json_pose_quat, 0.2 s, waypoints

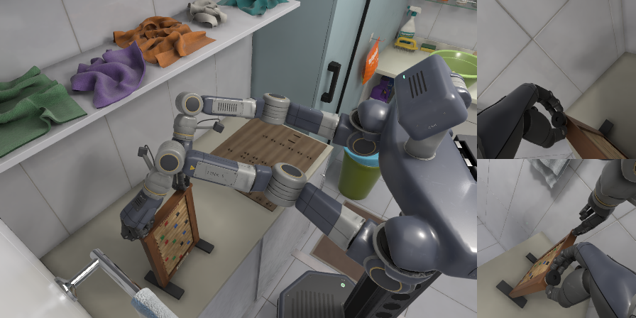R 623 -26 1138, 0 0 -100, 20 98 0, 26, tips 15 27 124, 24 68 125, 6 67 125, -10 40 66, -22 39 59. L 691 153 1138, 0 0 -100, -67 -75 0, 24, tips 15 -28 124, 24 -66 125, 6 -67 126, -10 -40 66, -21 -39 60. Base. Camera 377 571 1852, 9 -70 -70, -99 -14 0
{"right": {"position": [0.623, -0.026, 1.138], "rotation": [0.001, -0.101, -0.995, 0.000], "gripper": 0.026, "thumb": [0.015, 0.027, 0.124], "index": [0.024, 0.068, 0.125], "middle": [0.006, 0.067, 0.125], "ring": [-0.010, 0.040, 0.066], "little": [-0.022, 0.039, 0.059]}, "left": {"position": [0.691, 0.153, 1.138], "rotation": [0.001, 0.934, -0.357, 0.002], "gripper": 0.024, "thumb": [0.015, -0.028, 0.124], "index": [0.024, -0.066, 0.125], "middle": [0.006, -0.067, 0.126], "ring": [-0.010, -0.040, 0.066], "little": [-0.021, -0.039, 0.060]}, "base": [0.000, 0.000, 0.000]}

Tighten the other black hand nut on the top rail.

{"right": {"position": [0.622, -0.026, 1.138], "rotation": [0.002, -0.114, -0.994, 0.000], "gripper": 0.007, "thumb": [0.017, 0.046, 0.118], "index": [0.023, 0.059, 0.123], "middle": [0.006, 0.059, 0.122], "ring": [-0.010, 0.040, 0.063], "little": [-0.021, 0.039, 0.056]}, "left": {"position": [0.690, 0.153, 1.138], "rotation": [0.001, 0.930, -0.369, 0.001], "gripper": 0.007, "thumb": [0.016, -0.043, 0.119], "index": [0.023, -0.061, 0.123], "middle": [0.006, -0.059, 0.122], "ring": [-0.010, -0.040, 0.063], "little": [-0.021, -0.039, 0.057]}}
